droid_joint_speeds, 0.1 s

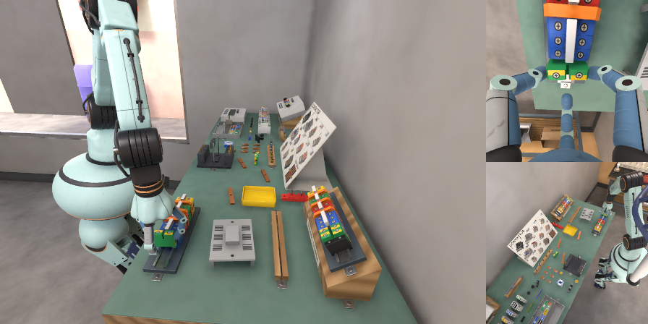R joints 61 30 111 14 37 -37, 210 -398 895, 1 4 -100, 81 -58 -1, 53, tips 0 -37 147, 33 20 147, -23 14 145. Torso joints 272. Base. Camera 369 -856 1328, 8 90 -44, 100 -8 1

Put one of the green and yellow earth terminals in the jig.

[0.00, 0.00, 0.02, 0.01, -0.02, 0.00, 0.72, 0.000, 0.000, 0.000, 0.000, 0.000, 0.000, -0.011, 0.012, 0.000, 0.000, 0.000, 0.000, 0.00]
